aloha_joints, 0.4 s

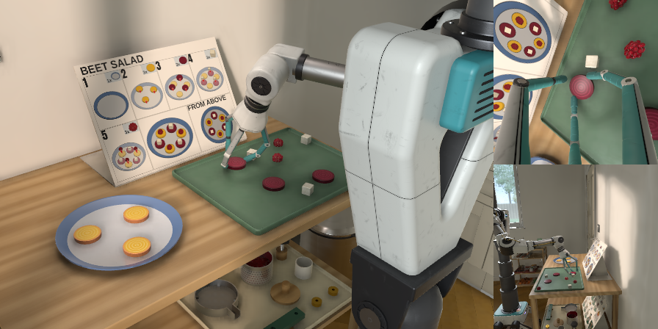R joints 43 43 -45 83 -138 71 34, 677 -275 26, 44 -5 -89, -89 10 -45, 50, tips 0 -27 197, 31 14 198, -30 13 199. Torso joints 473. Base. Camera -251 497 686, 65 -58 -49, -65 -76 2
[0.754, 0.746, -0.787, 1.454, -2.415, 1.248, 0.600, 0.29, 0.000, -0.027, 0.197, 0.031, 0.014, 0.198, -0.030, 0.013, 0.199, 0.473, 0.000, 0.000, 0.000]

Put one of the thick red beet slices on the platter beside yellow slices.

[0.770, 0.756, -0.782, 1.479, -2.403, 1.279, 0.603, 0.32, 0.000, -0.034, 0.199, 0.028, 0.019, 0.200, -0.029, 0.019, 0.200, 0.473, 0.000, 0.000, 0.000]
